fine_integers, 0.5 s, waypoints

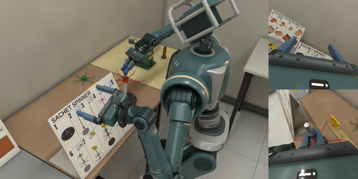R 414 -111 207, 39 68 -62, 87 -50 0, 20. L 337 416 405, 98 -16 -7, -13 -95 29, 110. Base. Camera -36 1087 1004, 25 -77 -58, -94 -34 5
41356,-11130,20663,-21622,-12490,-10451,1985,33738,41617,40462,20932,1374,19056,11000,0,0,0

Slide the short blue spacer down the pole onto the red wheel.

41400,-11131,18216,-21631,-12486,-10464,3,33758,41619,40447,20931,1375,19056,11000,1,15,3
